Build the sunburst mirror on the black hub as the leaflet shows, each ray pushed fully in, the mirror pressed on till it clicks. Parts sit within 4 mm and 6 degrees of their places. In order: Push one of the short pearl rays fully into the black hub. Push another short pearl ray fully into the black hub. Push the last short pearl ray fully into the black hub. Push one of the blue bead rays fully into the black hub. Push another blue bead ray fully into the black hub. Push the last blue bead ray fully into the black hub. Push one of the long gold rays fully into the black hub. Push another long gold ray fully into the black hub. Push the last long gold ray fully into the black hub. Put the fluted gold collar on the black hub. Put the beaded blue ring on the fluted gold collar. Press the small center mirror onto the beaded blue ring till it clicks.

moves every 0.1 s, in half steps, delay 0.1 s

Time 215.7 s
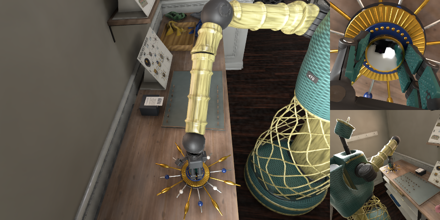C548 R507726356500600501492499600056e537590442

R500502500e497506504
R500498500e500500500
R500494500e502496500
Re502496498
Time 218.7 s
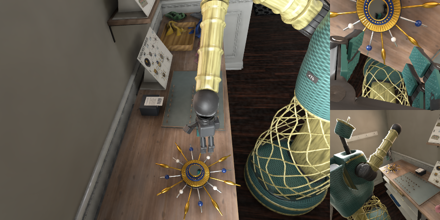C548 R518683365500600501492500600072e547558460

R500500500
hold
hold
hold
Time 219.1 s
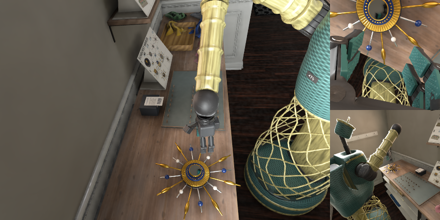C548 R518683365500600501492499600072e547558460

hold
hold
hold
hold
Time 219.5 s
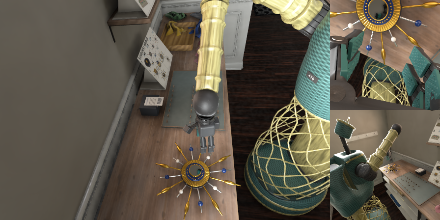C548 R518683365500600501492499600072e547558460

done
